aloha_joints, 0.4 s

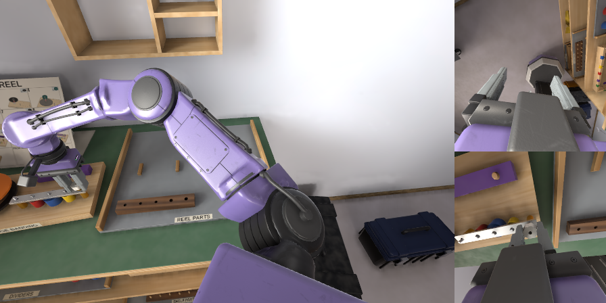R joints 116 24 39 63 -24 -83 101, 635 -256 884, 0 0 -100, -84 -54 0, 29. L joints 165 -12 -11 120 35 -57 -5, 429 276 949, 0 0 -100, 0 -100 0, 94. Torso joints 674. Base. Head -67 44. Camera 83 -75 1394, 28 -66 -70, -92 -39 0
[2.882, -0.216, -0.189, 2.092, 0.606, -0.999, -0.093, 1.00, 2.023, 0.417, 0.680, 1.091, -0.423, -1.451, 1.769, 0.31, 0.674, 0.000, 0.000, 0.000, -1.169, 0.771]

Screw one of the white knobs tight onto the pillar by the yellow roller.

[2.883, -0.217, -0.187, 2.093, 0.607, -1.000, -0.092, 1.00, 2.071, 0.340, 0.526, 1.078, -0.280, -1.393, 2.437, 0.25, 0.673, 0.000, 0.000, 0.000, -1.166, 0.771]
